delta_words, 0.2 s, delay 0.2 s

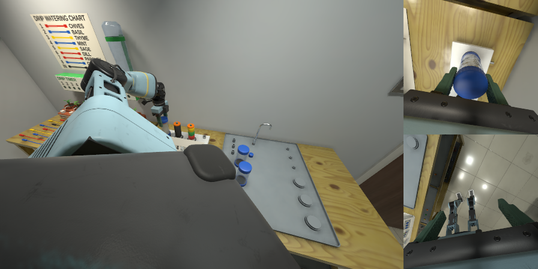R 293 260 -139, 0 100 0, 41 0 -91, 110. L -237 469 695, 1 100 0, 27 0 96, 57. Base. Head 66 39. Camera 609, 0 63 77, 100 0 0

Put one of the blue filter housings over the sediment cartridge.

R right 0 L down 1 near 1 tipaway 1 cw 49 close 8
